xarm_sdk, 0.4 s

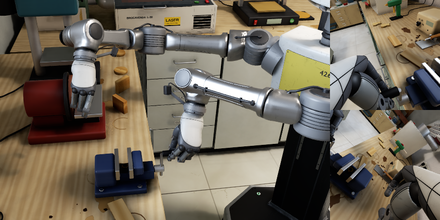R 737 -399 1037, 19 -9 -98, 59 81 4, 15, tips 16 29 122, 18 73 124, 7 46 80, -11 43 71. L 614 -155 937, 21 -35 -91, -58 -80 17, 1, tips 15 -31 135, 20 -48 133, 7 -49 68, -11 -46 60. Camera 1200 404 1645, -59 -59 -55, -71 70 1
right.set_servo_cartesian([736.7, -399.2, 1037.0, 177.7, 12.0, 143.3])
right.set_gripper_position(121)
right.move_thumb(16.1, 28.8, 122.2)
right.move_index(17.7, 73.1, 123.9)
right.move_middle(6.5, 46.4, 80.3)
right.move_ring(-10.9, 43.3, 71.3)
left.set_servo_cartesian([613.7, -155.5, 937.0, 169.3, -21.4, -31.8])
left.set_gripper_position(7)
left.move_thumb(15.3, -31.0, 134.9)
left.move_index(19.5, -47.7, 133.1)
left.move_middle(6.8, -48.5, 67.5)
left.move_ring(-10.8, -46.5, 60.0)

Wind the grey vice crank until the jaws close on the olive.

right.set_servo_cartesian([736.5, -398.8, 1037.3, 177.7, 12.0, 143.4])
right.set_gripper_position(120)
right.move_thumb(16.3, 28.9, 122.2)
right.move_index(17.7, 73.0, 123.9)
right.move_middle(6.5, 46.5, 80.5)
right.move_ring(-10.9, 43.3, 70.7)
left.set_servo_cartesian([575.0, -207.5, 893.5, 169.0, -21.4, -31.8])
left.set_gripper_position(0)
left.move_thumb(14.8, -45.7, 131.4)
left.move_index(21.6, -34.7, 126.6)
left.move_middle(6.8, -48.0, 68.1)
left.move_ring(-10.8, -45.7, 60.6)
